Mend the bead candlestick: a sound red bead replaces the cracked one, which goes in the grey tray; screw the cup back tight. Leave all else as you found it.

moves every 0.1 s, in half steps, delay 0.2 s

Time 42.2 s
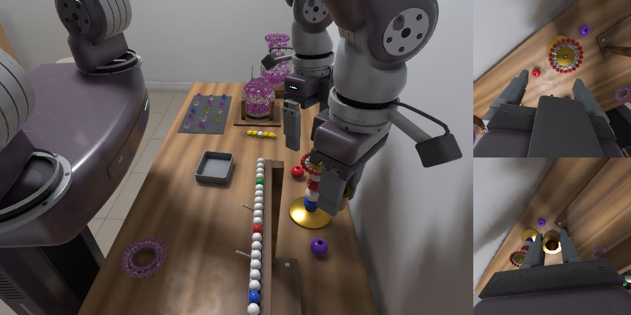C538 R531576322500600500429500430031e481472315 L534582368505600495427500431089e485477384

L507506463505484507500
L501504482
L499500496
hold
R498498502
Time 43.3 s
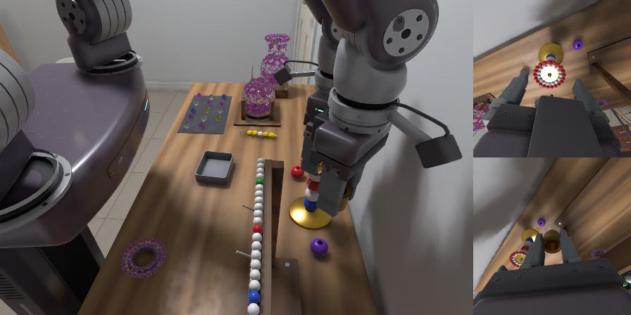C538 R532576322500600500429500430031e481472315 L536584358499600501439500421089e488482378

hold
hold
L499512504
L501524508
L499530508
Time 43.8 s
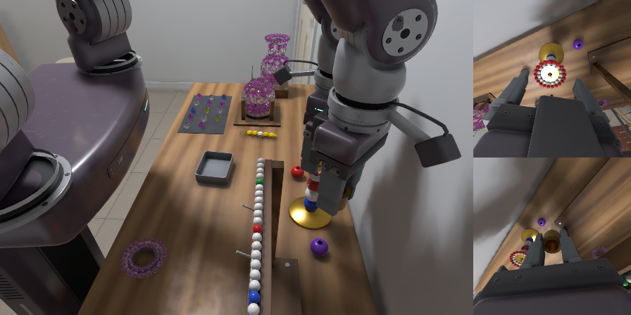C538 R531576322500600500429500430031e481472316 L536585358499600501439500421089e489483378

L497528506
L498520502
hold
L498500502
L498498502500500498472
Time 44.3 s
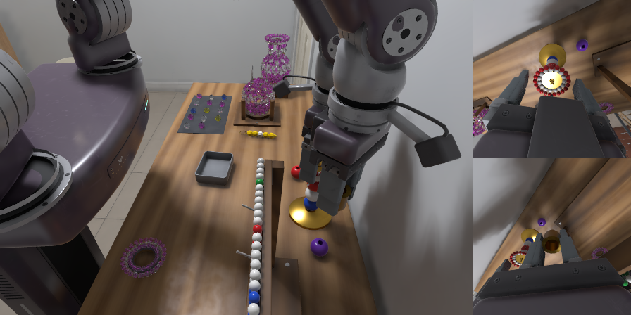C538 R532577322500600500429500430031e481472316 L537591359499600501439500421089e491486378

hold
hold
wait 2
L498490502
L498480502
L498462500
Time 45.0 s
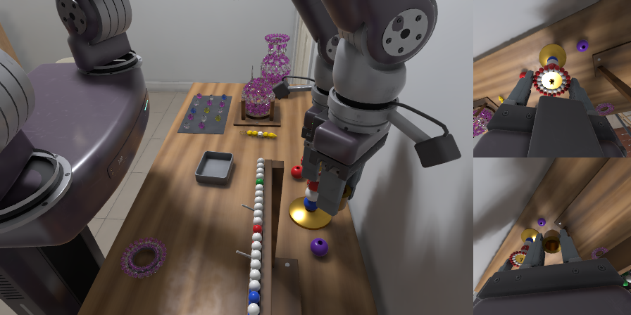C538 R532577322500600500429500430031e481472316 L537590359500600501439501421071e490486378

L494448501
L471446503
L444456508
L416484514
L402516515
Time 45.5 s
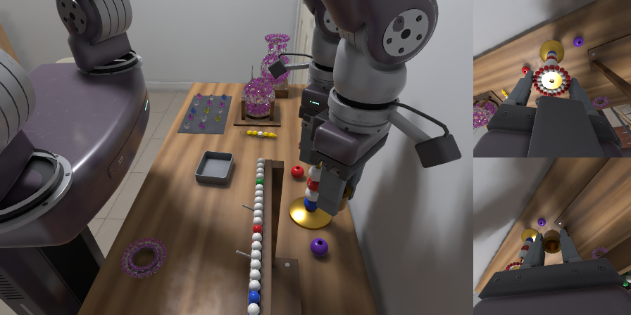C538 R532577322500600500429500430031e481472316 L531580360501600501439501421071e483476380

L410552514500500502500
L429578512
L456596508
L479606506
L491610505
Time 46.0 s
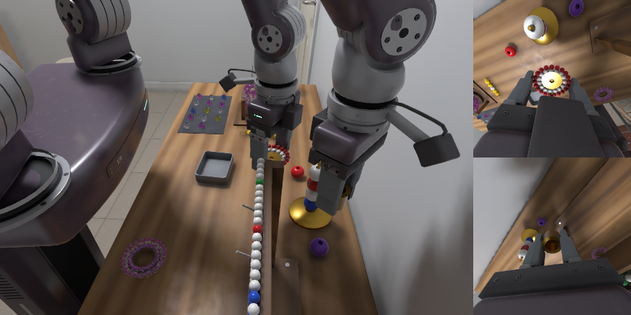C538 R531576322500600500429500430031e482472316 L512594363500600501439501421071e481477377

L495606503
L496592501
L498572502
L498550502
L500528500
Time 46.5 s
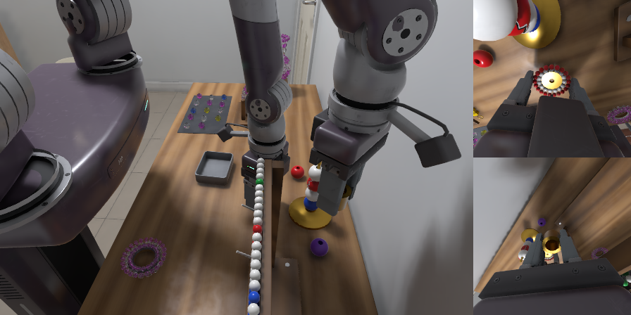C538 R532577322500600500429500430031e481472316 L511620363499600501439500421071e492497372

L500510500
hold
hold
L498498502500500500518
hold
hold
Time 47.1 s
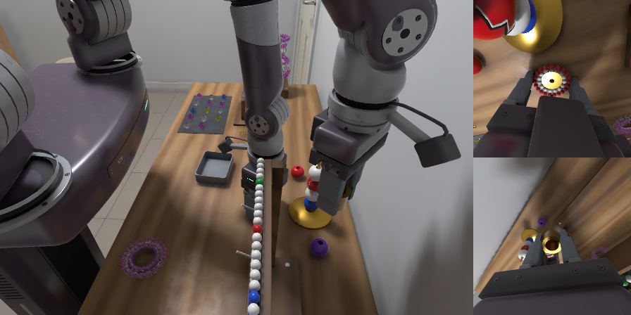C538 R532577322500600500429500430031e481472316 L511624363500600501439500421071e493500371

hold
L498496500
L498482500
L500462500
L500432500
L500406500
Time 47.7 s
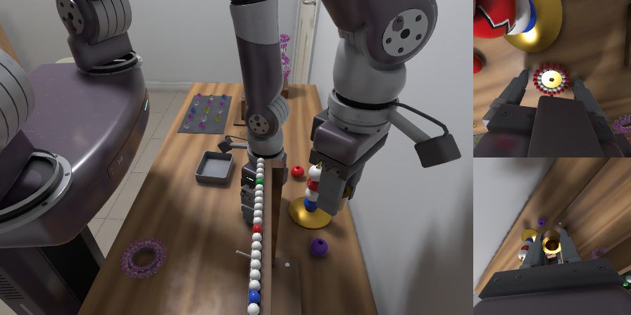C538 R532577322500600500429500430031e481472316 L511621363500600501439500421089e492497372

L500390500
L504388499500500500461
L519390495
L540400493
L567422490
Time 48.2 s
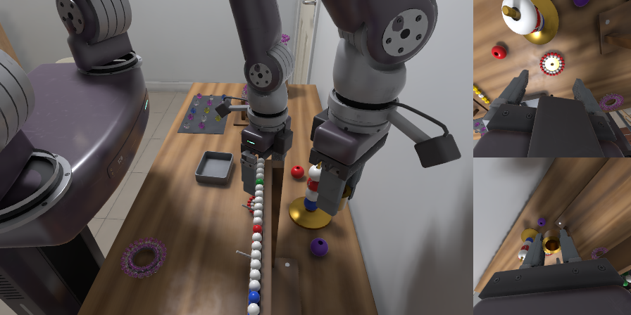C538 R531576322500600500429500430031e482472316 L512596363501600500439501421063e481477378

L588448487
L594486486
L585516489
L554534493
L520536500
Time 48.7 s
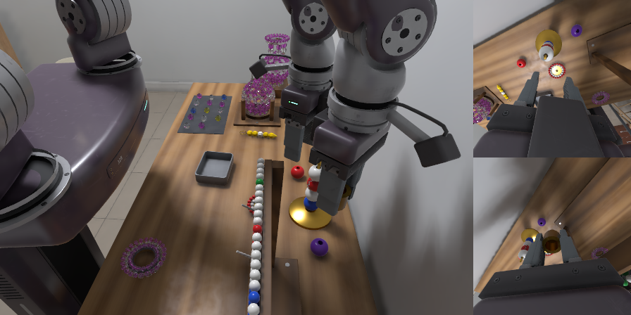C538 R532577322500600500429500430031e481472316 L532583360499600501439500421050e487481379

L502522500
hold
hold
hold
L500508502
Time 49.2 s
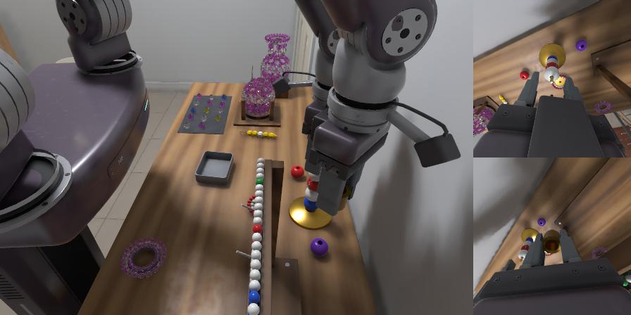C538 R531576322500600500429500430031e481472316 L536589359500600501439501421050e490485378

L498516502
L498526502
L498532502
L498532502
L498522502
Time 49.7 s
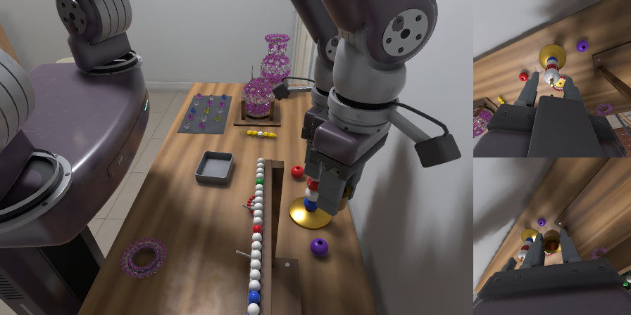C538 R532577322500600500429500430031e481472316 L537593359500600501439501421050e492488377

L498512502
hold
hold
L498498500500500500472
hold
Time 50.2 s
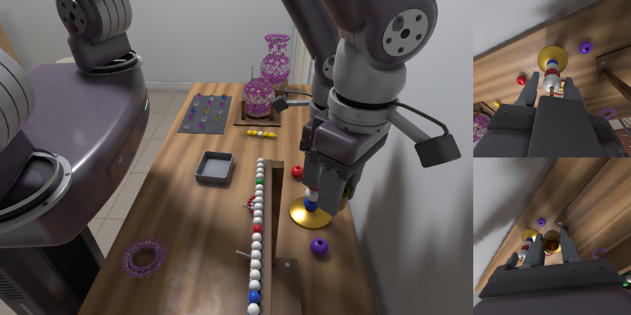C538 R532577322500600500429500430031e481472316 L537598359500600501439501421050e493490377

hold
hold
L498498502
L498490502
L498480502
L498462500
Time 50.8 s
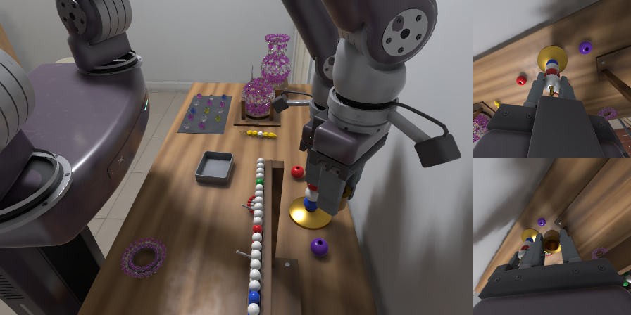C538 R532577322500600500429500430031e481472316 L537597359500600501439501421031e493490377

L498446500
L498436500
L495436505
L484442520
L469452539
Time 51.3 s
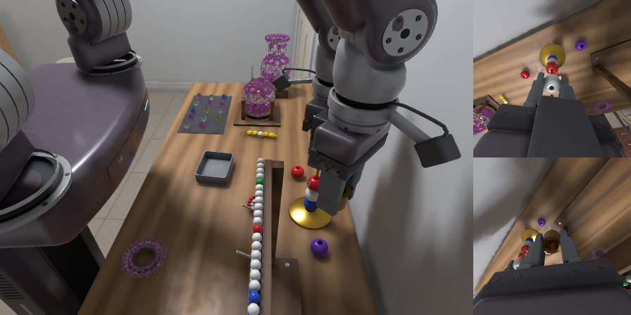C538 R531577322500600500429500430031e481472316 L536584359500600501439501421031e488482379

L450476562
L440498577
L437522580
L440542575
L451564560
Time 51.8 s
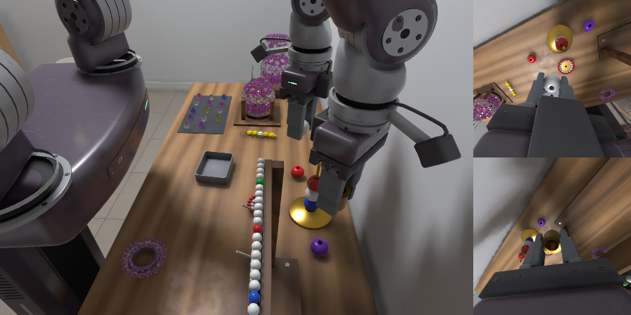C538 R531576322500600500429500430031e481472316 L524580375500600500439500421031e480472388

Re502502500 L461580546e539530511
L474594530
L485600516
L493602507
L496600501
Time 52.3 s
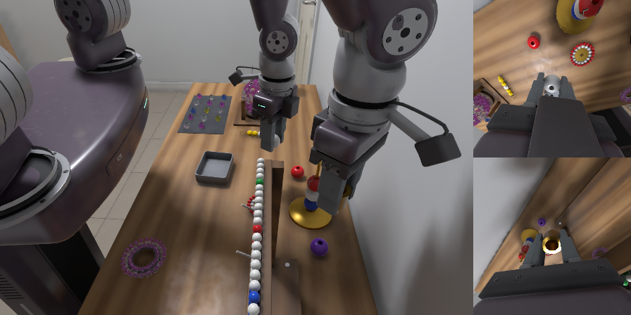C538 R532577322500600500429500430031e482472316 L516602385499600501439500421031e490481390

L498584500
R498498500 L498564500
L498542500
L498524500
L498510500
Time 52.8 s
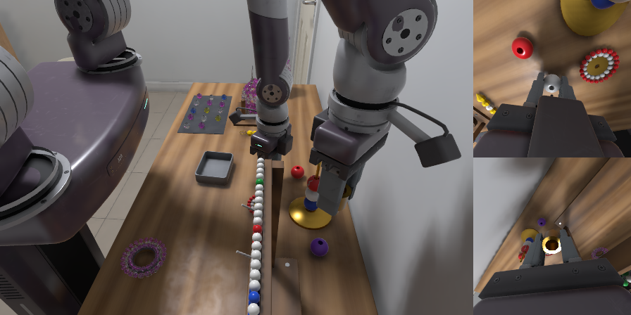C538 R532577322500600500429500430031e481472316 L516622385499600501439500421031e498498388

hold
hold
hold
L500498502500500500518
hold
L498498500
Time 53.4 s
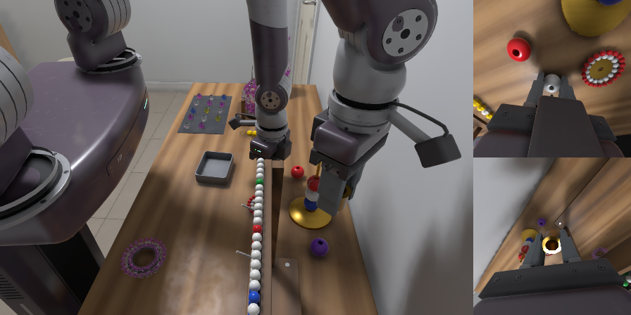C538 R532577322500600500429500430031e481472315 L516624385500600501439500421042e499499388

hold
L498490500
L498474500
L500446500
L500416500
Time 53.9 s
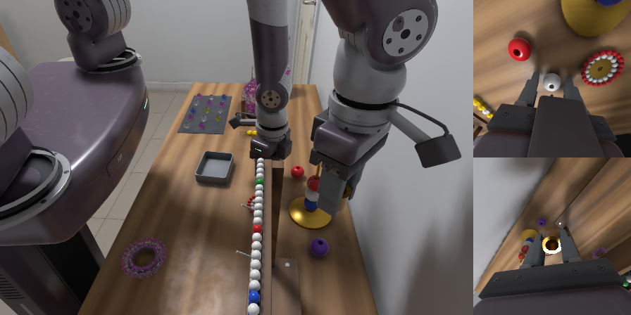C538 R532577322500600500429500430031e481472315 L516621385500600501439500421049e498497388

L500394498
L503386492
L513390482
L526398466
L542412447
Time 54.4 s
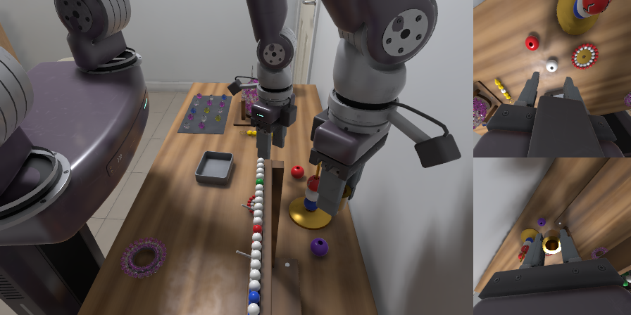C538 R531577322500600500429500430031e482472315 L517596384500600501439501421049e486477390

L553434430
L563460418
L566486412
L556518427
L535556451
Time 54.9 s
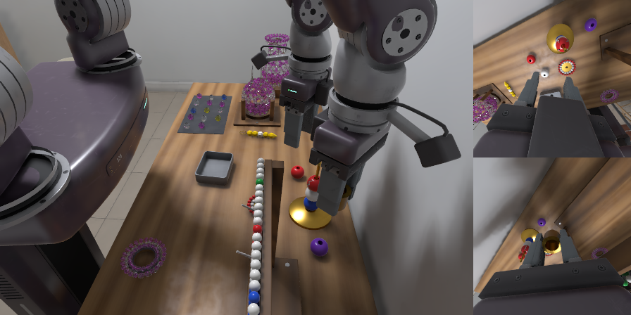C538 R532577322500600500429500430031e482472316 L531582366499600501439501421049e485477383

L516572477
L503562492
L498538500
L498516502
L498504502
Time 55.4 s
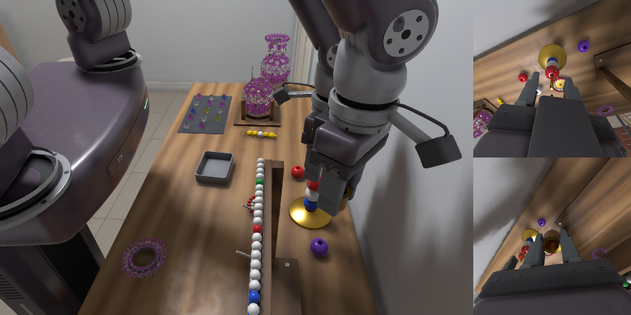C538 R532577322500600500429500430031e481472316 L537595359499600501439500421049e492489377

hold
hold
L498506502
L498516502
L498526502498500500500
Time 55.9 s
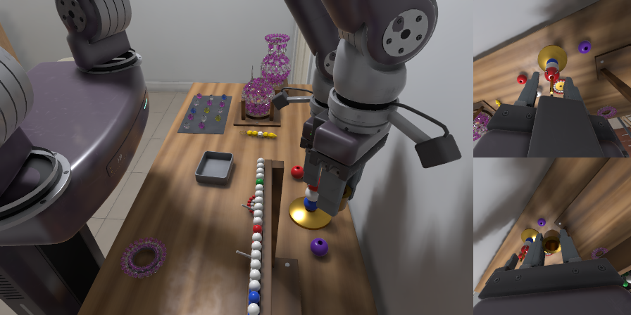C538 R532577322500600500429500430031e481472316 L537597359500600501439500421049e493489377

L498532502
L498530502
L498522500
L498512500
hold
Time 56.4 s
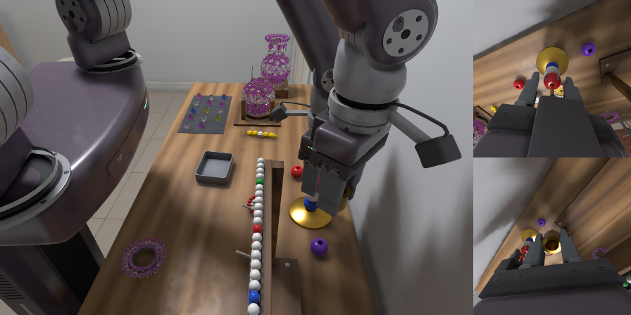C538 R532577322500600500429500430031e481472316 L537604359499600500439500421049e495494376

hold
L498498502500500498472
hold
L498498502500500500500
hold
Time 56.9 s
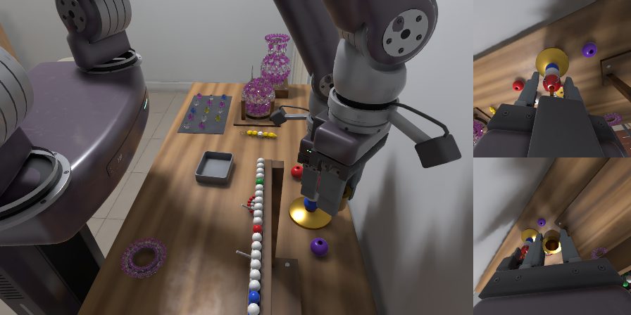C538 R532577322500600500429500430031e481472316 L537605359500600500439500421032e495495376

L498496500
L498484500
L500466500
L500442502
L498420502
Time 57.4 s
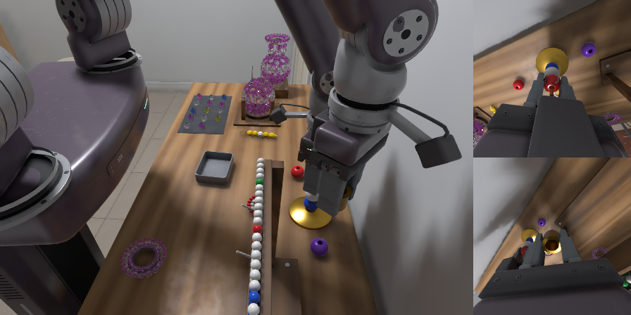C538 R532577322500600500429500430031e481472316 L537602359500600500439500421031e494493376

L498410500
L496414501
L484436511
L468464523500500502500
L445500535501498504500
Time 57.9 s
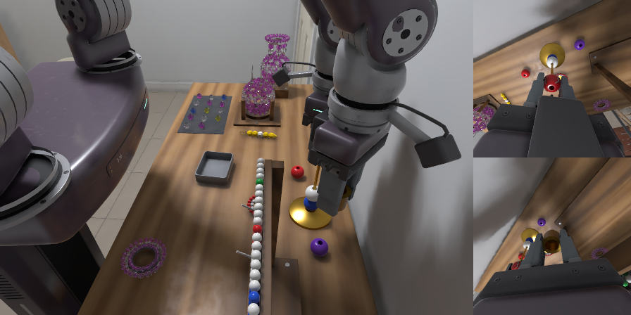C538 R532577322500600500429500430031e482472315 L535582360500600500439500421031e487480380

L427526546501498504500
L416538552501498504500
L415538554501498504500
L415538554501498506500
L415538554501498506500
